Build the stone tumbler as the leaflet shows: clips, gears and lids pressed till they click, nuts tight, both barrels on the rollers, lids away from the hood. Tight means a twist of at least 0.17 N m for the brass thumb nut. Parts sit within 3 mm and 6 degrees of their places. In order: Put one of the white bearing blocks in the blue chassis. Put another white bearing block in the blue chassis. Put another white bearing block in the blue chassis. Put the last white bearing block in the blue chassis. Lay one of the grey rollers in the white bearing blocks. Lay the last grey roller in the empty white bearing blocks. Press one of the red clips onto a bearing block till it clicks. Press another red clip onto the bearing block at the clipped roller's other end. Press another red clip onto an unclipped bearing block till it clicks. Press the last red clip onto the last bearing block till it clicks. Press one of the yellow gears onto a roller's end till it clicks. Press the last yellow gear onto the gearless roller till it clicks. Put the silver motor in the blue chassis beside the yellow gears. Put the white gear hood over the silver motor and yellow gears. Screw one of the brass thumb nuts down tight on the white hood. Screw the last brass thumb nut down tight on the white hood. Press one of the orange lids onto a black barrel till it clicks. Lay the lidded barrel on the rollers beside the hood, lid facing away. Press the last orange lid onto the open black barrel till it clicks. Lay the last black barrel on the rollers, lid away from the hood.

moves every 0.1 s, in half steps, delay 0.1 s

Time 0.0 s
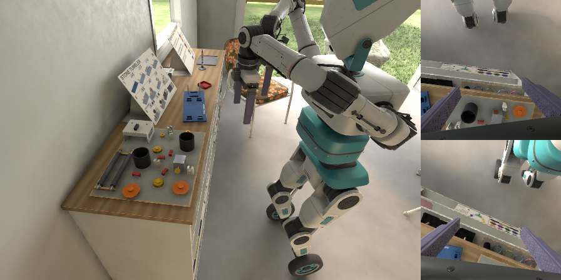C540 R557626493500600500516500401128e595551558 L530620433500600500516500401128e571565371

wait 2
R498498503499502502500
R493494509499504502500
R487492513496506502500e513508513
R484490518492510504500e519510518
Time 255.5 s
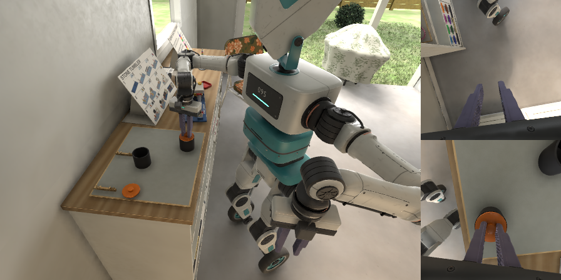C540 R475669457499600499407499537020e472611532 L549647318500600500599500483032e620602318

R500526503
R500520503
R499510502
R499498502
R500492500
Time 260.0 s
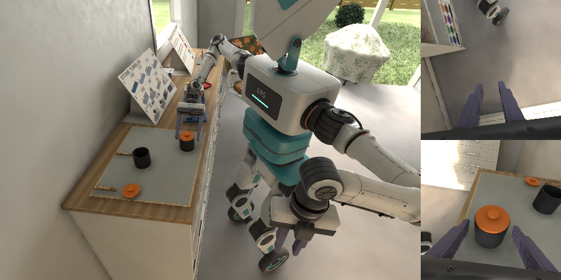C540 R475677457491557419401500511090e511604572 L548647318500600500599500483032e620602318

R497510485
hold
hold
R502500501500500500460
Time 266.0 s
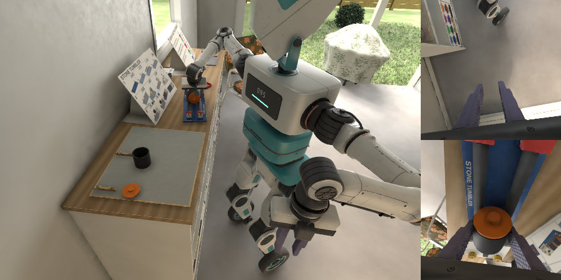C540 R479672553496582558400500493070e520595574 L548647318500600500599500483032e620602318

hold
hold
R500492497
R501478493
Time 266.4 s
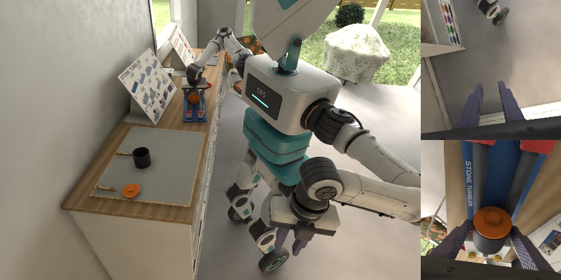C540 R479671552496582558400500493082e520595574 L548647318500600500599500483032e620602318

R499460484
R498446476
R496450472
R494470472e472508494
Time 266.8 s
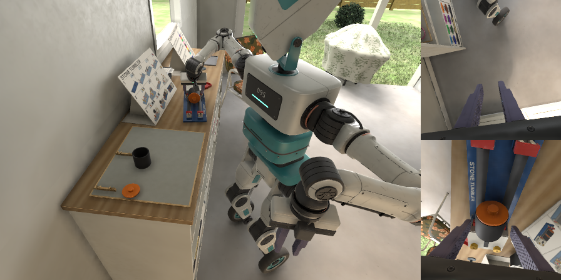C540 R478661548496582557400500493082e518597574 L548647318500600500599500483032e620602318

R493482477e470496489
R494486478e471484488
R494484475e469476484
R494486475e473480486
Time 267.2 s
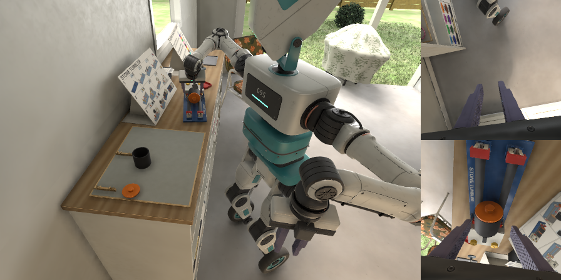C540 R477657542496582558400500493082e511594571 L548647318500600500599500483032e620603318

R492488474e471486485
R492492474e471484482
R492496474e472482484
R492496474e473474479
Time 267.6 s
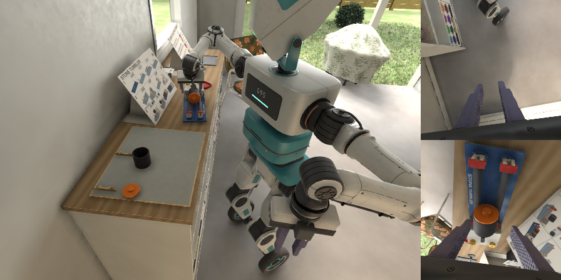C540 R475655536496581558400500493082e505591567 L548647318500600500599500483032e620603318

R491494473
R492494471
R490496467
R483496447e461422437
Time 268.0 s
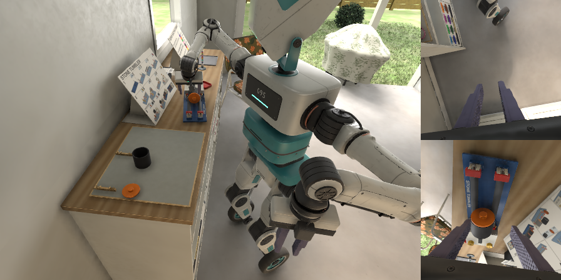C540 R473654529496581558400500493082e499579560 L548647318500600500599500483032e620603318

R473496424e448406401
R465500412
R458506411
R453512418e448492417
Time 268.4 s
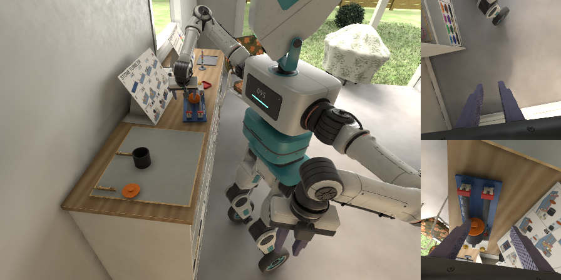C540 R465654510496581559400500493082e487564537 L548647318500600500599500483032e620603318

R445516424e454506426
R436522435
R433524446
R438520462e472526461
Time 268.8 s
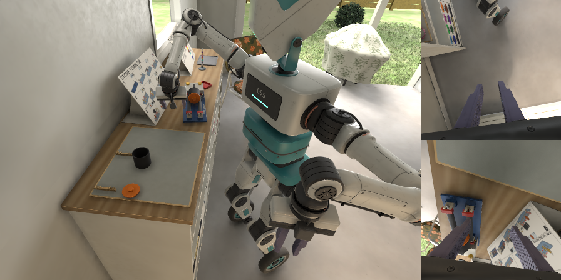C540 R454659497497581558400501494082e477566519 L548647318500600500599500483032e620602318

R450516476e477534484
R470510489e487522497
hold
hold
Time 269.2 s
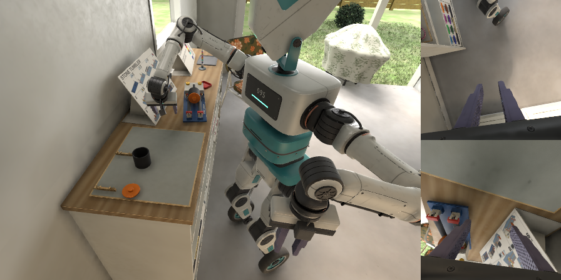C540 R447661494497582558400501493082e474571517 L548647318500600500599500483032e620602318

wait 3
R499500502
hold
R499498502
hold
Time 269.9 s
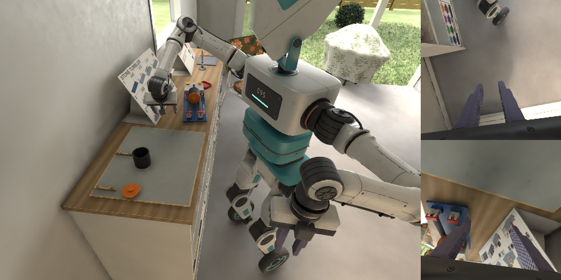C540 R447661494496582558400500493082e474571517 L548647318500600500599500483032e620602318

R500500500
hold
B500500504
B500500518
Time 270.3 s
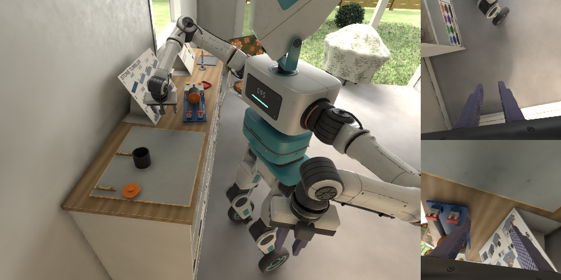C540 R447661494496582558400500493082e474571517 L549647318500600500599500484032e620602318

B500500536
R500498497 B500500551
L504500498 B500500559
R500500497 L503500500 B500500560
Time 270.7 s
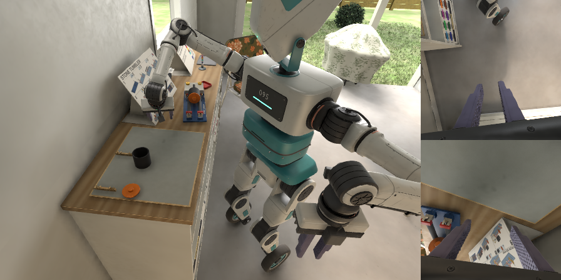C540 R442661474488582557402500479082e466571501 L568647314500600500600500498032e639602326

B500500552
B500500538
R500500503 B500500520
L497500500
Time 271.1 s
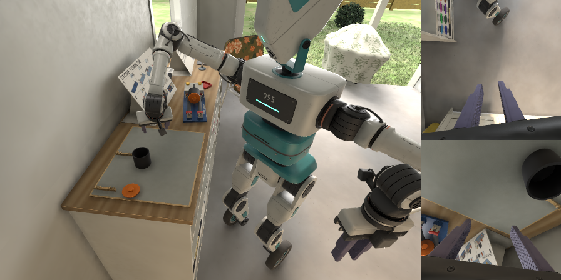C540 R440661457481581555406500467082e460571487 L585647314500600500600500510032e654602334

R499502504
L497500500
R500500500
hold
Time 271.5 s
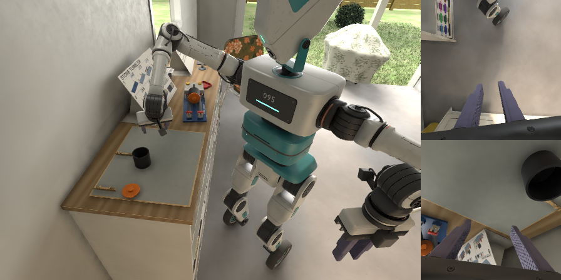C540 R440661458481582555405500468082e460571487 L584647314500600500600500509032e653602333

hold
hold
B500500506
B500500521
R501500498 B500500537
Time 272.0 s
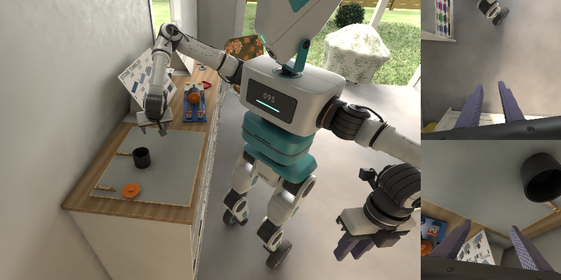C540 R440661453479582554407500464082e460571484 L590647315500600500599500514032e656602335

L503500500 B500500544
L503500500 B500500538
B500500521
L497500500
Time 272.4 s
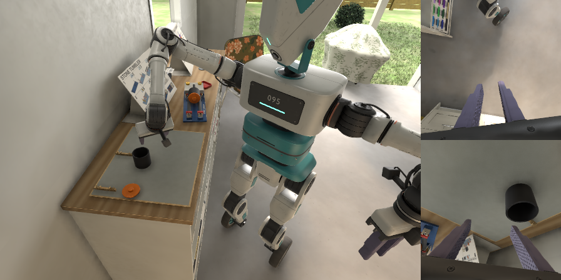C540 R441661439474581552411500455082e457571471 L603647316500600500597500523032e668602345

hold
R499500502
L500500500
hold
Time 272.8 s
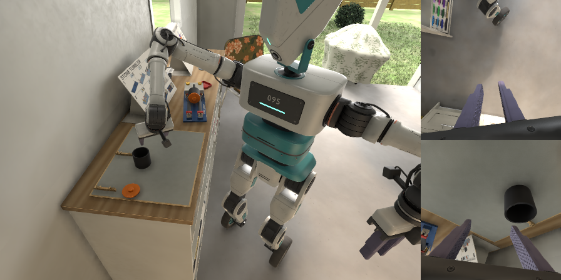C540 R441661440474582552410500455082e457571472 L602647316500600500597500522032e668602344

hold
R499492502498492496500 L476500492
R500484503493484492491 L449500481
R499478504490478487500 L426500471
R499474507489472484484 L412500467
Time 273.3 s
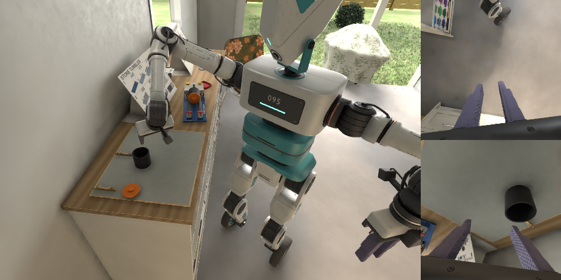C540 R441659440474584547415502448082e457569479 L595647313500600500597500522032e659601337

R500474510489470484500 L404500464
R502476514488470483494 L403500462
R501478518488470483500 L403500462
R501480521489470481494 L406500465e410488473
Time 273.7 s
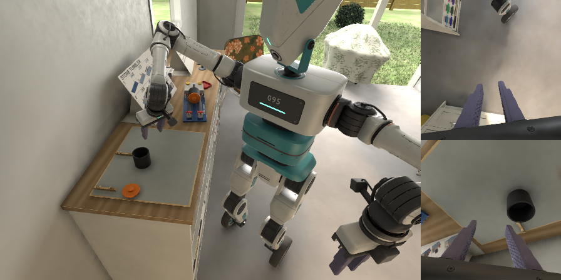C540 R441653443476591533429506430060e457570495 L574647305501600501597499522032e639600328

R502482524491470483500 L422500470e425486482
R502484527489470484493 L440500476
R504486528489470484500e509548573 L468500485
R504490528488470483494e511556567 L491500495
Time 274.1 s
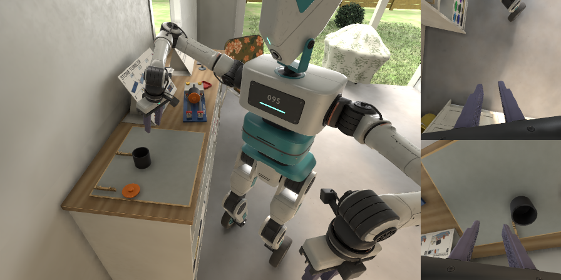C540 R441649448481596519449507414047e459578512 L558647299501600501597499522032e626598325

R502492530489470481500e512556560
R502494530491470483490e512556553
R502496530489470484500
R505496529489470484500
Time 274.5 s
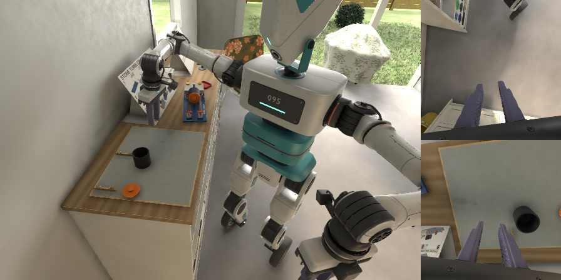C540 R442647455491599507471504404031e462592524 L558647299500600500597500522032e626598325

R503498525493476487500
R502500520495482491500
R501500511496490495500
hold
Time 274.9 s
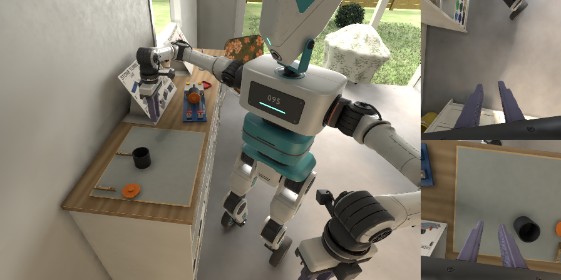C540 R442647460500600500488500401031e464600529 L558647299500600500597500522032e626598325

hold
hold
hold
hold
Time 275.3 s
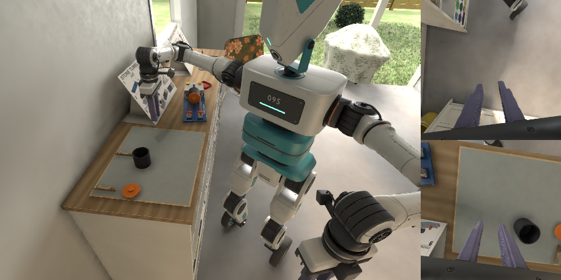C540 R442647460500600500488500401031e464600529 L558647299500600500597500522032e626598325

B500500498
B500500491
B500500481
L497500500 B500500470
R499500502 B500500461
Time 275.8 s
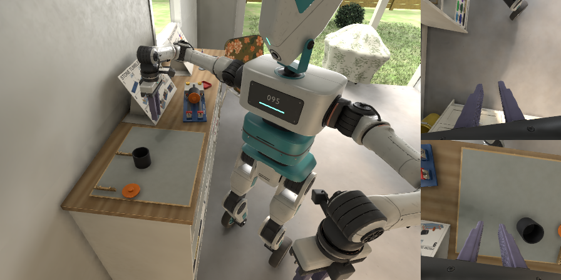C540 R443647465500600500484500401031e469600535 L552647300500600500598500519032e619598323

B500500452
L499500502 B500500445
R500500503 B500500438
B500500432
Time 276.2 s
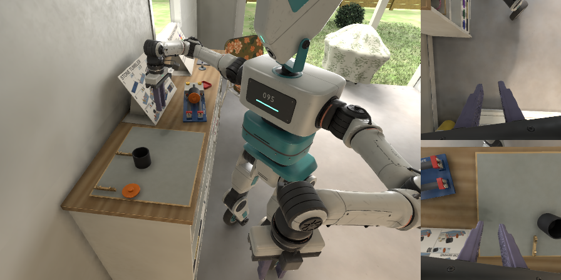C540 R447647486500600500469500405031e484600552 L529647306500600500600500503032e597598318

B500500427
B500500423
B500500421
L499500502 B500500421
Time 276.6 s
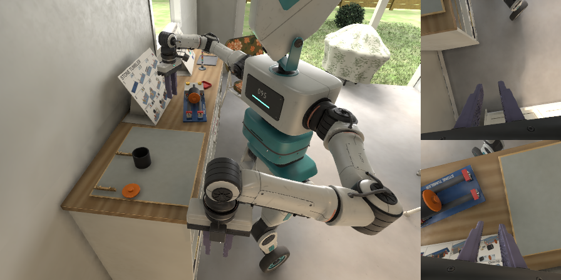C540 R458647516500600500448499414031e510600572 L497647321500600500598500481032e565598317

B500500422
B500500423
B500500426
B500500431
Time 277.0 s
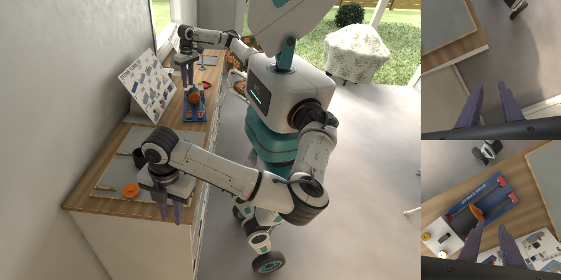C540 R477647542500600499429499429031e540600585 L468647345500600500591500458032e534598324

B500500436
B500500442
L501500498 B500500450
B500500459
